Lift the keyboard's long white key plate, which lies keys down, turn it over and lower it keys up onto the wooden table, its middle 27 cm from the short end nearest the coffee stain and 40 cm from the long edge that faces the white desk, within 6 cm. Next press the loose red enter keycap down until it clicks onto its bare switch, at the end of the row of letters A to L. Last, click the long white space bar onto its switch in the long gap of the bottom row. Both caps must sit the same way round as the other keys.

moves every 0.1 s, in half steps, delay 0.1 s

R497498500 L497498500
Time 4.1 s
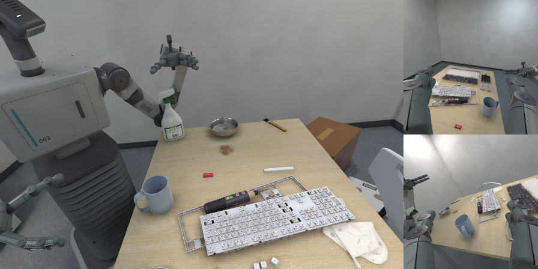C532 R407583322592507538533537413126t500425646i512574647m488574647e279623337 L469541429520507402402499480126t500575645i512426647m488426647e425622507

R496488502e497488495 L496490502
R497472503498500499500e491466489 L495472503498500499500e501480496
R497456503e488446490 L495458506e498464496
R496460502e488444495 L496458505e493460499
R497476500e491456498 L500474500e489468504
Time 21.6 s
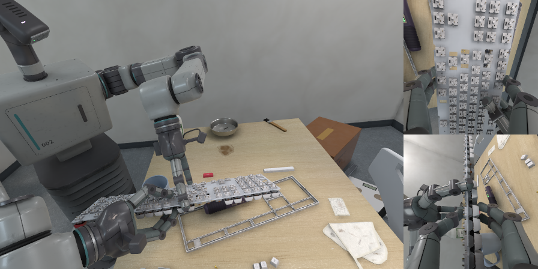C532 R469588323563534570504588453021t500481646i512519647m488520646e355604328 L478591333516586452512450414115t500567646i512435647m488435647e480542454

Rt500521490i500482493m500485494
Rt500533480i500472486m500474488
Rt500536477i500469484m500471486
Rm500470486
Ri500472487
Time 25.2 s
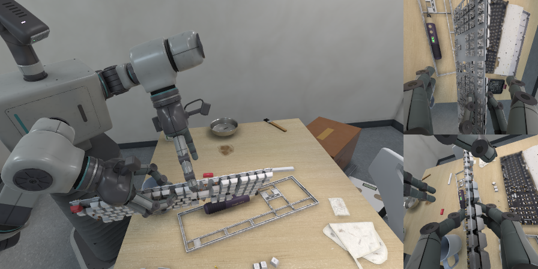C532 R469584328568569526511526404015t500485644i512516646m488519646e353601323 L483575337520595474511472405126t500575645i512426647m488426647e477533446

R494492519448500492500 L498490490517498496500
R494496519448498492500 L498490490517498496500
R494496519450498494500 L498490493517498496500
R494498519450500494500 L497490492518498497500
R494498519450500494500e495490488 L498490490518500497500
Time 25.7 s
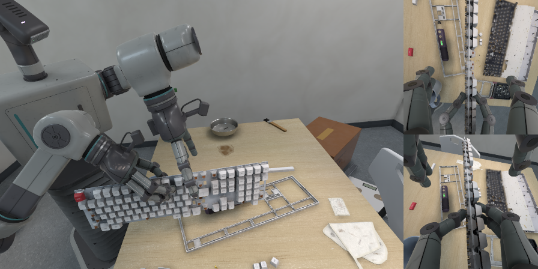C532 R468584332572569495512480403015t500485644i512515646m488519646e351601321 L483574334522597489512486402126t500575645i512426647m488426647e472530436

R494502519450500494500e492492488 L498490490517498496500
R496504517450500494500e492494491 L498490490517498496500
R496504517451500492500e494496492 L497492495513500498500
R496506517448498492500 L497494497
R495508515448498492500
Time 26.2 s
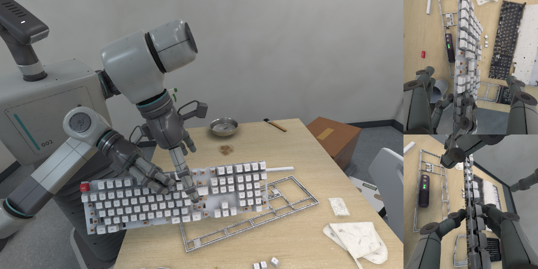C532 R468585336576556466510439421015t500485644i512515646m488519646e349599318 L483572332524597503513500401126t500575645i512426647m488426647e466528425

R497508513448500492500
R495510512448500492500m500468483
R495512512448500492500e497492492
R495512509448500492500e497490492
R498512509448500492500e498490493
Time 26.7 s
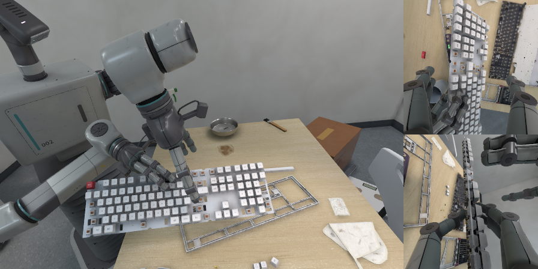C532 R467588338579531446505410456015t500485644i512515646m488518646e348598317 L483572332524597503513500401126t500575645i512426647m488426647e465528424

R498512506451500492500e500492494
R497512503454500495500e500492494
R496510502461500496500e500494494
R497506503470500495500e500494497
R499502502480500496500
